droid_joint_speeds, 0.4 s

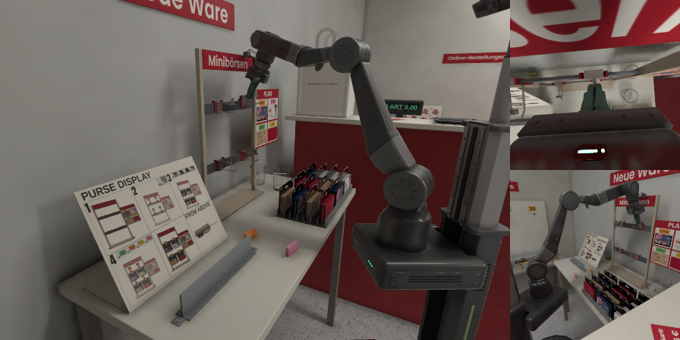R joints 41 37 33 5 84 -11, 536 -480 468, 37 -21 -90, -50 -87 0, 3. Torso joints 524. Base. Camera 534 813 524, -2 -96 -29, -100 2 1

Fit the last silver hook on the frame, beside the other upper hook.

[0.00, -0.01, 0.15, 0.00, -0.13, -0.01, 1.00, 0.000, 0.000, 0.000, 0.000]
